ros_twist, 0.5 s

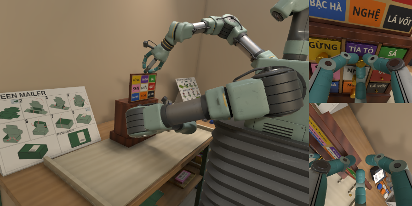R 614 -27 387, 65 0 -76, 37 -87 32, 22, tips 0 -18 146, 17 9 146, -17 10 147. L 570 -4 178, 99 -12 -4, -7 -76 64, 11, tips 0 13 146, 11 -6 146, -13 -7 146. Base. Camera 15 739 456, 56 -80 -24, -80 -59 9

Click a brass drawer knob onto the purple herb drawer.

right_twist: {linear: {x: -0.038, y: 0.001, z: 0.022}, angular: {x: 0.00, y: 0.00, z: 0.00}}
right_gripper: {position: 0.032}
right_thumb: {thumb_x: 0.000, thumb_y: 0.000, thumb_z: 0.000}
right_index: {index_x: 0.000, index_y: 0.000, index_z: 0.000}
right_middle: {middle_x: 0.000, middle_y: 0.000, middle_z: 0.000}
left_twist: {linear: {x: 0.001, y: 0.001, z: 0.000}, angular: {x: 0.00, y: 0.00, z: 0.00}}
left_gripper: {position: 0.000}
left_thumb: {thumb_x: 0.002, thumb_y: 0.016, thumb_z: 0.008}
left_index: {index_x: 0.021, index_y: -0.011, index_z: 0.013}
left_middle: {middle_x: -0.023, middle_y: -0.014, middle_z: 0.016}
cmd_vel: {linear: {x: 0.000, y: 0.000}, angular: {z: 0.000}}
